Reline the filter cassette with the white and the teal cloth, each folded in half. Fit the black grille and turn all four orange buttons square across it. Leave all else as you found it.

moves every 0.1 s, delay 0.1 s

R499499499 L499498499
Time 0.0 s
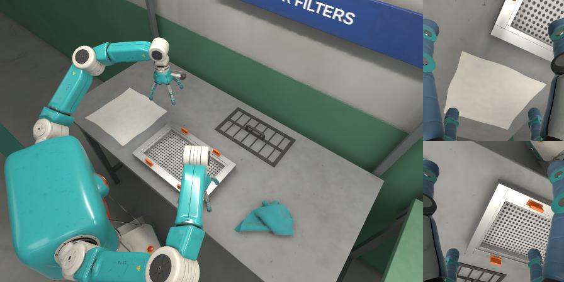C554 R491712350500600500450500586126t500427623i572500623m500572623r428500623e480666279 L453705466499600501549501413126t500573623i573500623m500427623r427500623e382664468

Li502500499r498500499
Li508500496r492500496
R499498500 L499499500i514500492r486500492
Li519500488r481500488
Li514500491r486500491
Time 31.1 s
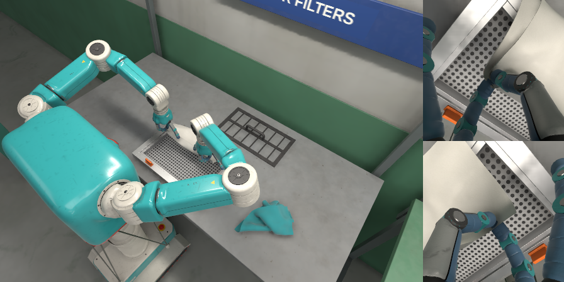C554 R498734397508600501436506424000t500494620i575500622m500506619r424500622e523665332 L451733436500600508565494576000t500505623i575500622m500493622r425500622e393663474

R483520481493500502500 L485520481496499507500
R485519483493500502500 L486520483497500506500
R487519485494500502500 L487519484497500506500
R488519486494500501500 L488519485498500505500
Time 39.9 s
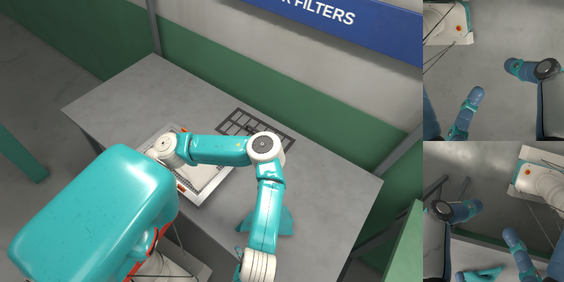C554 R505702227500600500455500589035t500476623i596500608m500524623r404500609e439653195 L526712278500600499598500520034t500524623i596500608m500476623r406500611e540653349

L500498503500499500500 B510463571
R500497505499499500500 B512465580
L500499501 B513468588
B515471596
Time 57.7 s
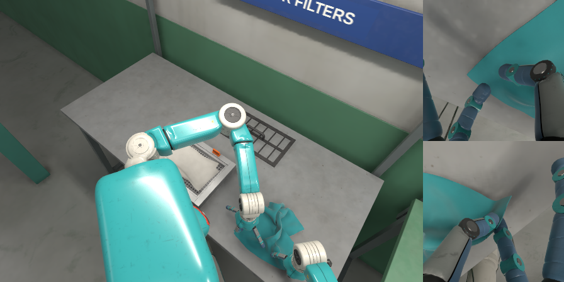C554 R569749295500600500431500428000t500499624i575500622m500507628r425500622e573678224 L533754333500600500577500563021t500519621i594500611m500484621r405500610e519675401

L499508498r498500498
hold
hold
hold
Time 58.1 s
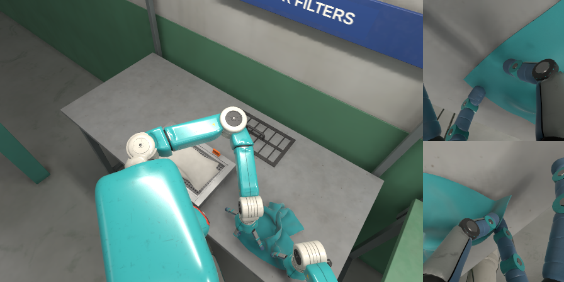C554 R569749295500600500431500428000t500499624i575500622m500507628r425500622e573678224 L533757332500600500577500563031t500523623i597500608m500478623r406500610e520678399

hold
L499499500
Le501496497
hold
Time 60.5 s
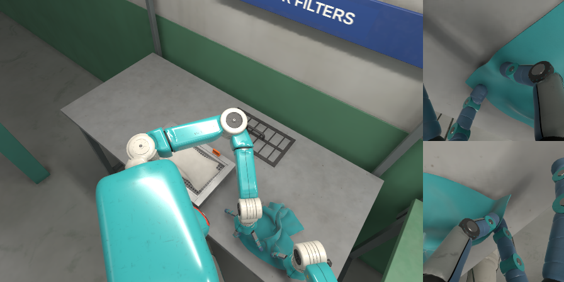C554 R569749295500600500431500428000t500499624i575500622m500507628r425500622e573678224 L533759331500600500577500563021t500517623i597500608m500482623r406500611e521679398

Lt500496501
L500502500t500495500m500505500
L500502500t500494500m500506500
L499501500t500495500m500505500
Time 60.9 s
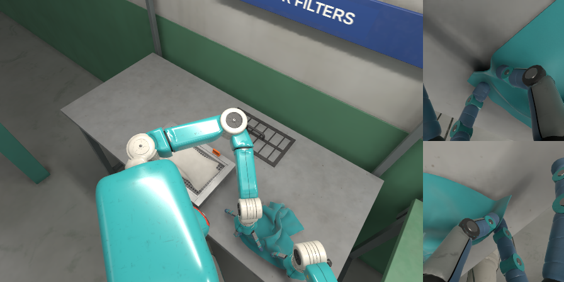C554 R569749295500600500431500428000t500499624i575500622m500507628r425500622e573678224 L533759331500600500577500563012t500512623i597500608m500487623r406500611e521679398

Lt500496500m500504500
Lt500496500m500504500
Lt500496500m500504500
Lt500496500m500504500
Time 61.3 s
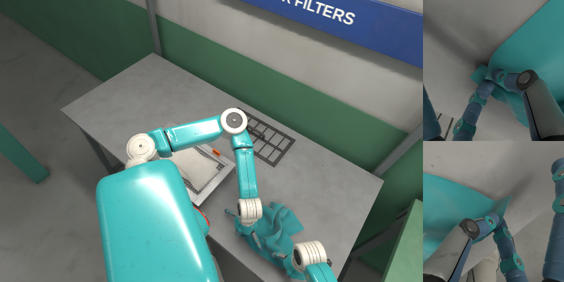C554 R569749295500600500431500428000t500499624i575500622m500507628r425500622e573678224 L533759331500600500577500563002t500507623i597500608m500491623r406500611e521679398

Lt500500499
Lt500495498i499500501m500506497r498500498
Lt500491495i495500504m500512493r501500500
Lt500488494m500515491r503500503
Li495500504r505500504
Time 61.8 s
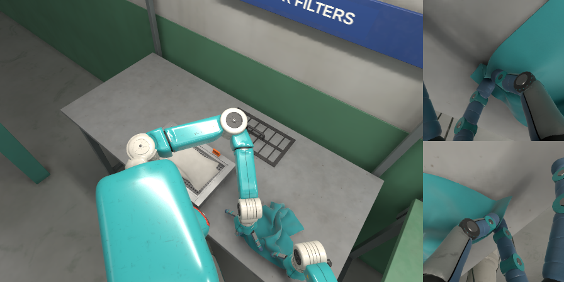C554 R569749295500600500431500428000t500499624i575500622m500507628r425500622e573678224 L533759331500600500577500563000t500506623i594500610m500492623r408500612e521679398

Lt500490494i495500504r505500503
Li495500504r504500503
Li494500504r505500503
Li494500504r506500503
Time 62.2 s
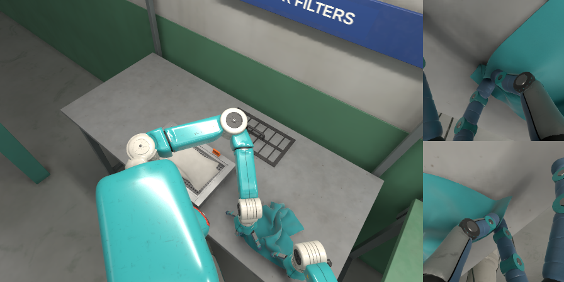C554 R569749295500600500431500428000t500499624i575500622m500507628r425500622e573678224 L533759331500600500577500563000t500505623i588500615m500492623r413500616e521679398

Li494500504r504500502
Li494500503r505500503
Li494500503r506500503
Lr505500502
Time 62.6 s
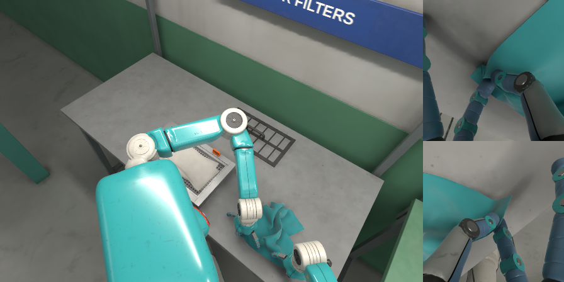C554 R569749295500600500431500428000t500499624i575500622m500507628r425500622e573678224 L533759331500600500577500563000t500505623i581500619m500492623r419500619e521679398

Li495500502
Lr502500501
hold
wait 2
R503488504501500499500 L503490506501500499500
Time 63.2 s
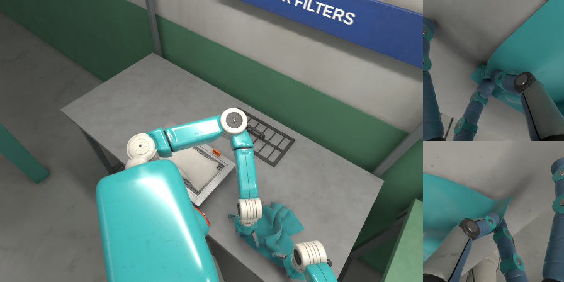C554 R569749295500600500431500428000t500499624i575500622m500507628r425500622e573678224 L533759331500600500577500563000t500505623i575500621m500492623r424500622e521679398

R507477509502501498500 L507478511501500498500
R511466514502501498500 L511465515501500497500r501500500
R513461517502501498500e500479510 L513457518502500497500
R515459519503502497500 L516454522502501497500
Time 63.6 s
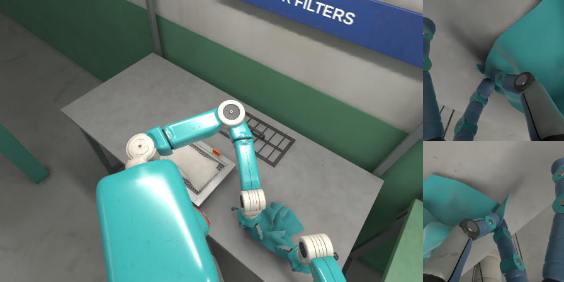C554 R573738299502600502430503428000t500499624i575500622m500507628r425500622e573674226 L537749337503600501577497563000t500505623i575500622m500493623r425500622e519673402

R516461520504502497500 L517456524502501496500
R518463523504502497500 L519458526502500496500
R520464524504502497500 L520460527503500495500
R521466525504502496500 L521461529503500495500
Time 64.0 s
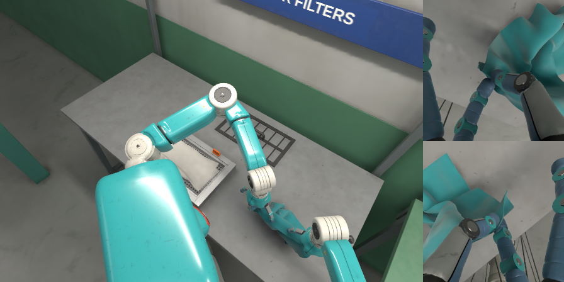C554 R581722309507599508428510431000t500499623i575500622m500507628r425500622e573666231 L545730347509600504577490563000t500505623i575500622m500493623r425500622e513661409

R521467525504502496500 L521462529503501495500
R521467526505502496500 L521463529503501495500
R521468526505502496500 L521464530503500495500
R522469526505502496500 L522464531503500495500
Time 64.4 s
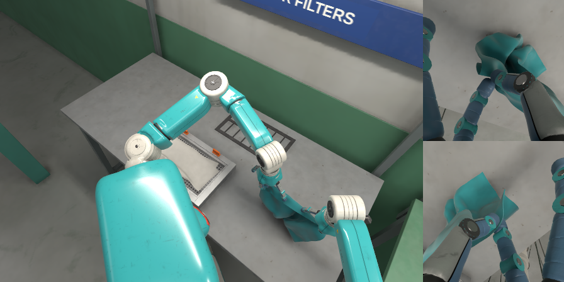C554 R591708320512598514427518434000t500499623i575500622m500507628r425500622e573662240 L555715360516598509577482561000t500505623i575500622m500493623r425500622e506654415

R523470526505502496500 L523465532503500495500
R523471527505502496500 L523466533503501495500e489487505
R524473528505502496500 L523467533504501494500m500514492
R524474528505502496500 L523469534504500494500
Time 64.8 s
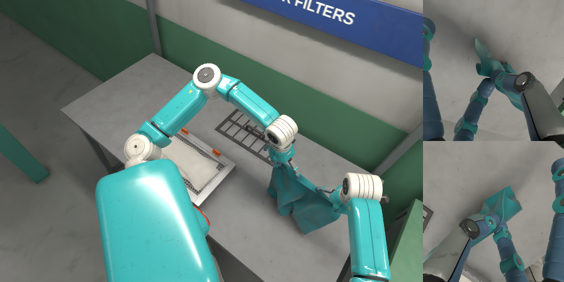C554 R601696332518596520426527438000t500499623i575500622m500507628r425500622e571658251 L566700375524596513576474560000t500505623i575500622m500493623r425500622e501648418

R525476528505502496500 L524471535503500494500
R526479529506503496500 L525474536503501494500
R526482530506503495500 L524477535504501494500
R522487524505502496500 L520482529503500495500
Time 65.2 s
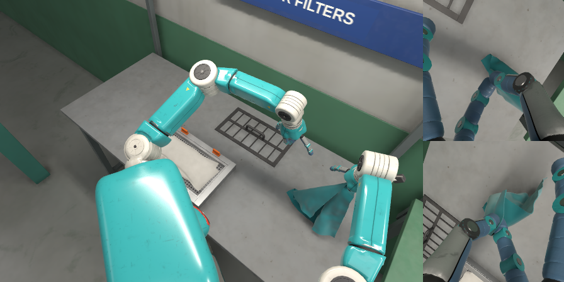C554 R613687345523593527426535443000t500500623i575500622m500507628r425500622e568655267 L577688390532593517574465558000t500503622i575500622m500495622r425500622e498646420

R515490516504501497500 L514488521502500496500
R508494508 L507494510
L501497502501500499500
R500498499500501500500 Lt500498499i499500501m500503498r501500501
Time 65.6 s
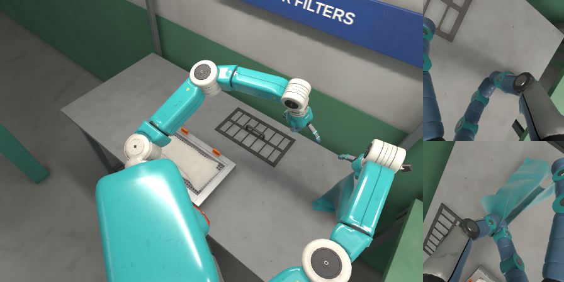C554 R619684352527591531427540445000t500500623i575500622m500507628r425500622e562656280 L583684398536591519572460556000t500503622i575500622m500495622r425500622e498646420

Li504500499r496500498
Lt500498499i507500497m500503498r493500497
Li508500496r492500496
Li506500496r493500496
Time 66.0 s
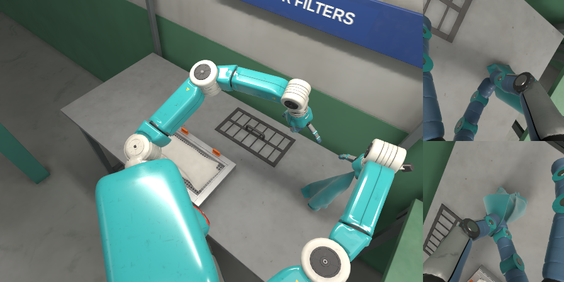C554 R619684352527591530426540446000t500500623i575500622m500507628r425500622e562655281 L582684398536591520572460556000t500504623i580500620m500494622r420500620e498646420

Li504500497
Lt500498498i503500498r497500498
Lm500503498
hold
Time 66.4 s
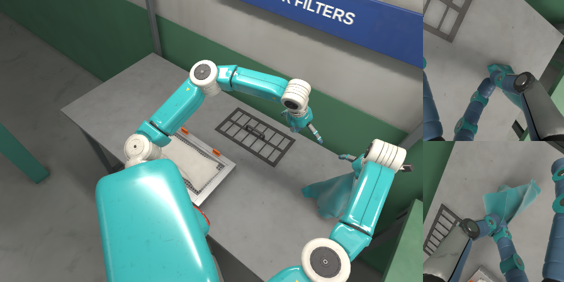C554 R619684352527591530426540446000t500500623i575500622m500507628r425500622e562656281 L583684398536591520572460556000t500504622i585500617m500494622r415500617e498646420

Lt500498499
hold
Lr499500500
hold
